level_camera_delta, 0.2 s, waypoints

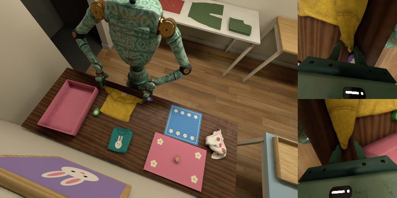R -394 1096 643, 5 90 -44, -29 -40 -87, 40. L 4 1096 502, -31 90 -30, 30 40 87, 40. Base. Camera 1124, 4 90 42, 100 -5 0

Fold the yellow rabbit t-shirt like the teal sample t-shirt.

R502484501506507500506 L502484500505493496506 B500500500
